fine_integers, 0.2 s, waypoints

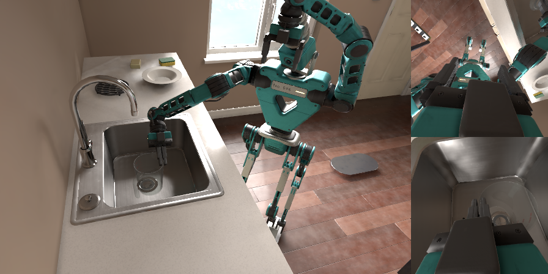R 585 -338 882, 61 57 -56, 71 -70 7, 8. L 347 -17 1308, 0 0 -100, 0 -100 0, 94. Camera 1231 167 1665, -70 -35 -62, -48 88 5
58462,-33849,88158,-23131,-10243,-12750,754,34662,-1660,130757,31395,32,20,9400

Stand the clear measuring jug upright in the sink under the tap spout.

58450,-33864,88203,-23133,-10242,-12758,3931,34645,-1652,130764,31394,31,22,9400
